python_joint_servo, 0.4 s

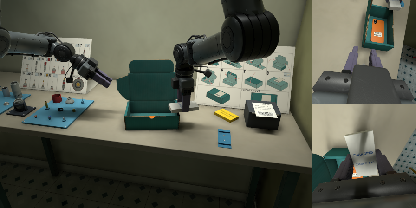R joints -37 9 -5 113 -16 -75 -72, 197 -230 102, 0 0 -100, -99 -11 0, 54. L joints 3 21 -18 82 -75 -17 -7, 336 73 156, -6 -76 -64, -100 8 0, 31. Torso joints 729. Base. Camera -628 -66 543, 89 -6 -46, -8 -100 -2
right.servo_j([-0.639, 0.153, -0.085, 1.964, -0.271, -1.307, -1.260])
right.gripper.move(0.054)
left.servo_j([0.048, 0.364, -0.310, 1.435, -1.317, -0.299, -0.124])
left.gripper.move(0.031)
torso.move(0.729)
base.move(0.000, 0.000, 0.000)

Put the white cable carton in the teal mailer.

right.servo_j([-0.407, 0.237, -0.494, 1.852, 0.018, -1.382, -1.004])
right.gripper.move(0.050)
left.servo_j([0.048, 0.365, -0.310, 1.435, -1.318, -0.298, -0.124])
